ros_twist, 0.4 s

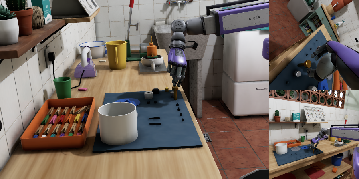R 562 -181 89, 25 -11 -96, 41 91 0, 34, tips 15 23 122, 24 72 123, 6 73 123, -9 31 78, -18 32 70. Base. Camera 1371 894 513, -47 -82 -32, -86 51 -6

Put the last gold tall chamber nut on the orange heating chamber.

twist: {linear: {x: 0.002, y: 0.000, z: -0.033}, angular: {x: 0.00, y: 0.00, z: 0.00}}
gripper: {position: 0.034}
thumb: {thumb_x: 0.000, thumb_y: 0.000, thumb_z: 0.000}
index: {index_x: 0.000, index_y: 0.000, index_z: 0.000}
middle: {middle_x: 0.000, middle_y: 0.000, middle_z: 0.000}
ring: {ring_x: 0.000, ring_y: 0.000, ring_z: 0.000}
little: {little_x: 0.000, little_y: 0.000, little_z: 0.000}
cmd_vel: {linear: {x: 0.000, y: 0.000}, angular: {z: 0.000}}
